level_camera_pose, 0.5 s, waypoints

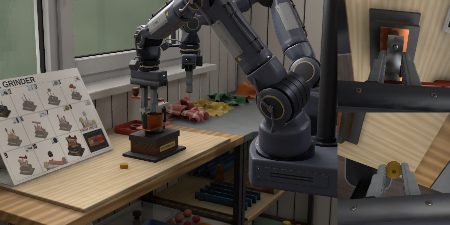R 70 320 1839, 0 100 0, 9 0 100, 22. L -64 351 1660, -1 100 0, -84 -1 55, 21. Base. Camera 520, 0 22 98, 100 0 0
R518580710500600500509500600022 L484588665499600500416499555021 B500500500

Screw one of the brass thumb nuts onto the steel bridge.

R518580710500600500510500600000 L484588665499600500417499555000
